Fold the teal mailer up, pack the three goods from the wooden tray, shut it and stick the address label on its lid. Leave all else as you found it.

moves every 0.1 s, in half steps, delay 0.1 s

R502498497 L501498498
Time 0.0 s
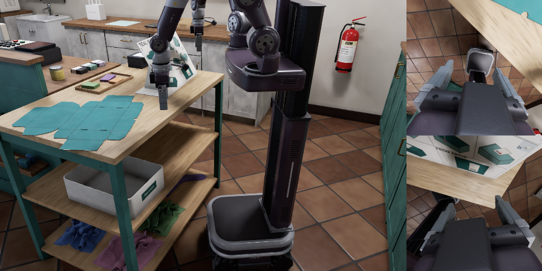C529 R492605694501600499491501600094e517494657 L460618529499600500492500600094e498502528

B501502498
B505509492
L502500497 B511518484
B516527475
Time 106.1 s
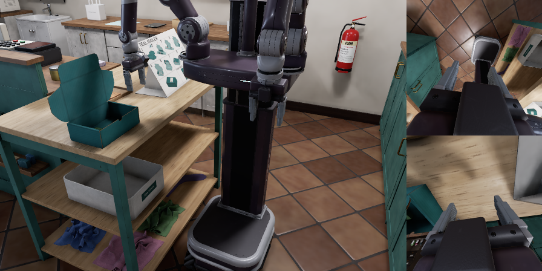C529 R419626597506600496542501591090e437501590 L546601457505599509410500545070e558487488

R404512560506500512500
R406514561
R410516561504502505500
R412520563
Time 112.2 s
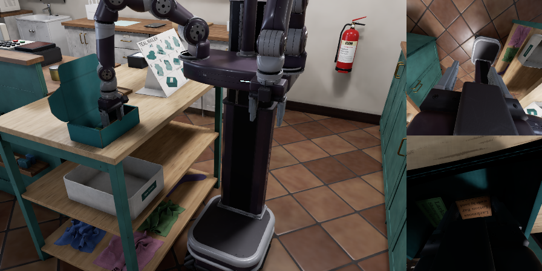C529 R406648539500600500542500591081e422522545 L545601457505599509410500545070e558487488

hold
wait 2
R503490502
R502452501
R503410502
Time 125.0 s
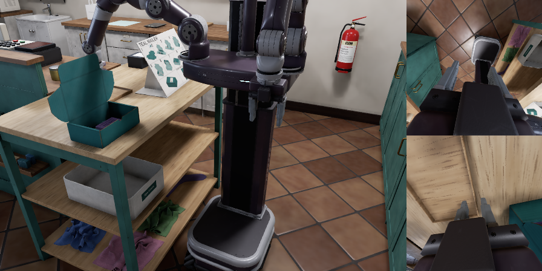C529 R379635591501600501588500453031e419521582 L545601457505599509411500545070e558487488

R503522500
R503546500
R502550501
R502538501499500502495
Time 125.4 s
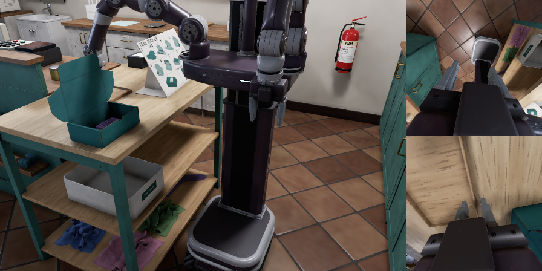C529 R379642591501600500588499453031e417525583 L545601457505599509410500545070e558487488

R503524500
R503512500
R503504500
hold
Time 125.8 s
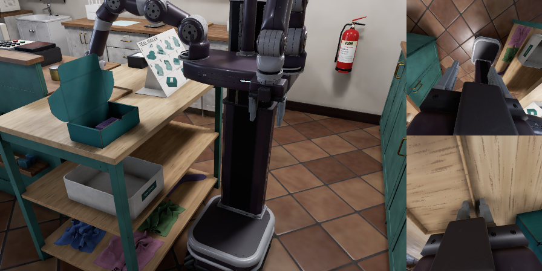C529 R379647591500600500588500453026e415530583 L545601457505599509410500545070e558487488

hold
R502498501500500500474
hold
hold
hold
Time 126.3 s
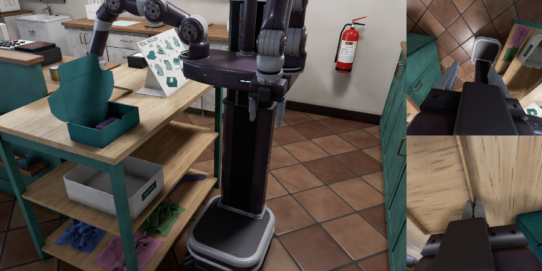C529 R379647591500600500588500453005e415530583 L545601457505599509410500545070e558487488

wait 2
R500496510
R499496522
R497496535502500501500
R497496547
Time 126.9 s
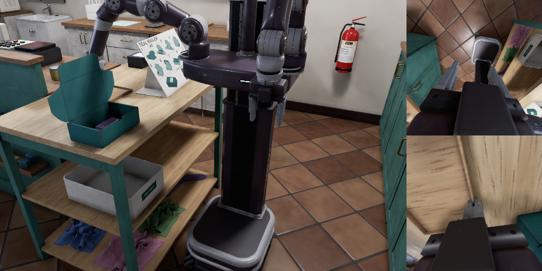C529 R378647592500600499588499453005e415531585 L545601457505599509410500545070e558487488

R496496561
R493496576502498501500
R492496585
R491496592
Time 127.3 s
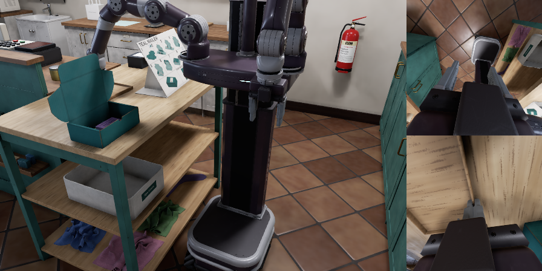C529 R377647605500600499589500454005e416533592 L545601457505599509410500545070e558487488

R491498592
R491496592
R492496587503498502500
R491496582
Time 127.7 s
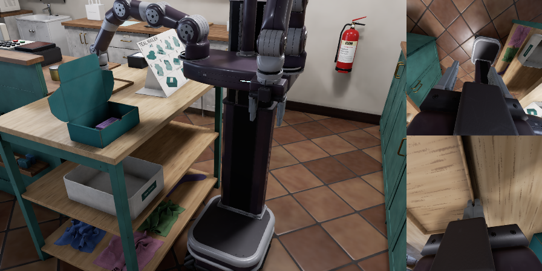C529 R374647624500600499589499454005e419540603 L545601457505599509410500545070e558487488

R491498575503500502500
R493498566504500505500
R495496555
R496496544505500503500
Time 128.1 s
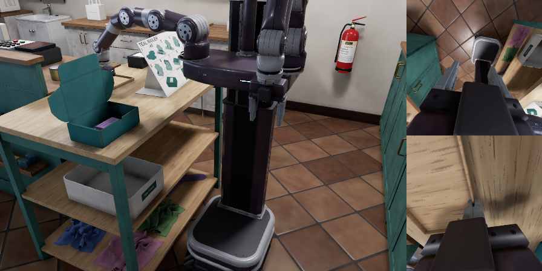C529 R372647642498600500589501455005e422551612 L545601457505599509410500545070e558487488

R496496534
R498498520503500502500
hold
R500496503
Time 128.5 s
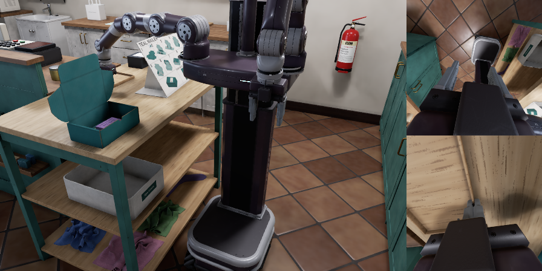C529 R371647648497600501589503455005e423556613 L545601457505599509410500545070e558487488

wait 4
R501496498
hold
hold
hold
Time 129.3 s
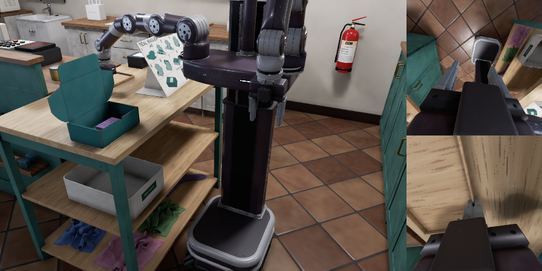C529 R371647648497600501589503455005e423556613 L545601457505599509410500545070e558487488

R500496500502500501522
hold
hold
hold
hold
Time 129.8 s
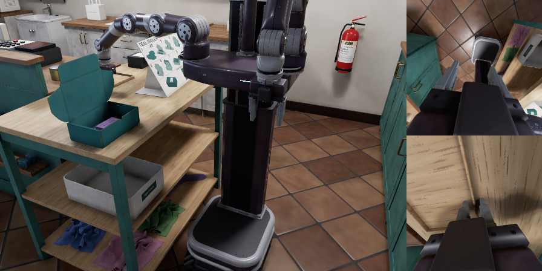C529 R370646648497600502589504455027e423555613 L546601457505599509410500545070e558487488

hold
R506480495499498502500
R512448486500498503500
R524434470502490504500
R536450449502476501500
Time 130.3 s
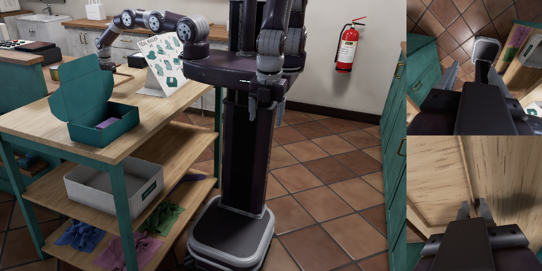C529 R371642647496600502590505456027e423548613 L545601457505599509410501545070e558487488

R545468436500466497500
R548476431500462497500
R548478431498462499500
R548480429497462498500
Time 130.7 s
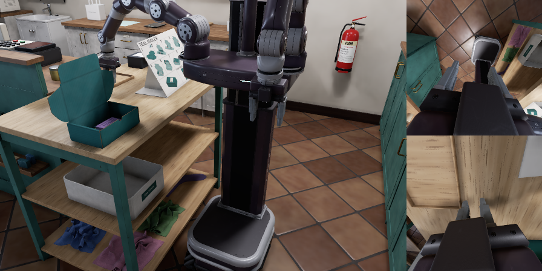C529 R379634635494600502597506477027e426528608 L546601457505599509410501545070e558487488

R550480430498462496500
R552480434500462497500
R555480436500462497500
R558480438498462496500
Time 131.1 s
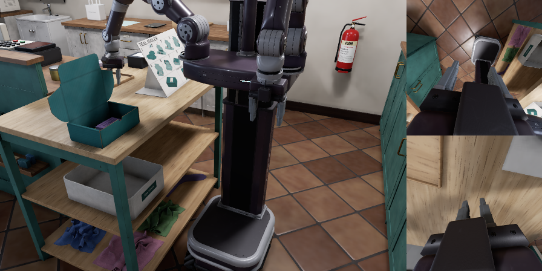C529 R390630621494600501600505504027e429516601 L545601457505599509411501545070e558487488

R560482442496462495500
R564484447495462494500
R567484450493462493500
R569484451494462491500
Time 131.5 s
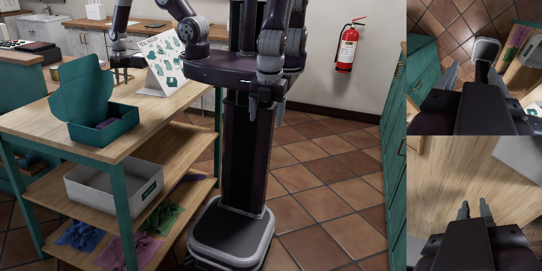C529 R402626609497600498595503531027e434507596 L545601457505599509411501545070e558487488

R569484454496462492500e514468483 Le502500501
R569484454495462494500
R569486454495462494500
R568486452496464492500
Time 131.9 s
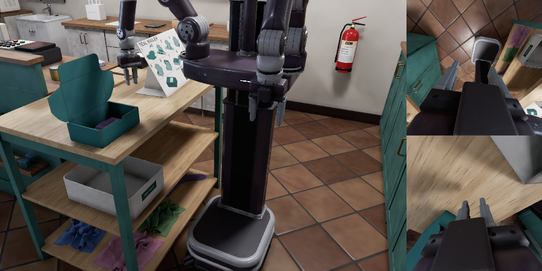C529 R418622598503600494581501559027e439499591 L545601457505599509411501545070e558487488

R563484449496464492500
R552484446496462492500
R537484441495462494503
R523482436497462498500
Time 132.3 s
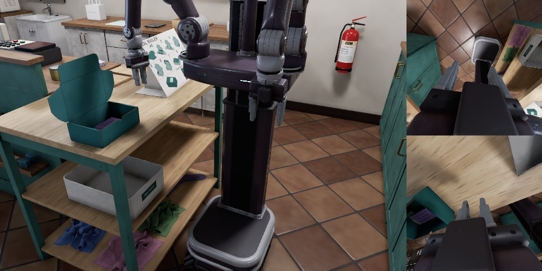C529 R429620589509599494564499576027e442495586 L546601457505599509410501545070e558487488

R511482432499462502505
R499482426499462502500
R488480423498462503504
R482480421498462503500
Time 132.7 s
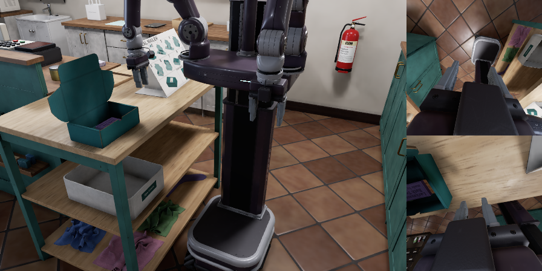C529 R432616574510599496541499591035e444492574 L546601457505600509411501545070e558487488

R480480420498464503504
R478478421499464504500
R480478420499462504504
R483480420498462503500
